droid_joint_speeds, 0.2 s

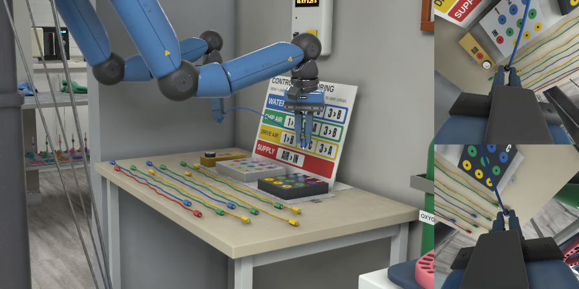R joints 13 21 88 6 -106 -57, 562 -306 184, 8 8 -99, 72 -69 0, 14. L joints -9 20 90 4 -104 -36, 562 122 184, 8 -8 -99, -72 -69 0, 14. Torso joints 777. Base. Camera -380 -1514 466, 49 85 -20, 87 -50 1

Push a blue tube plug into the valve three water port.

[-0.07, -0.04, 0.07, 0.14, 0.20, 0.77, 0.99, -0.12, 0.00, -0.01, 0.06, 0.30, 0.78, 1.00, 0.000, 0.000, 0.000, 0.00]
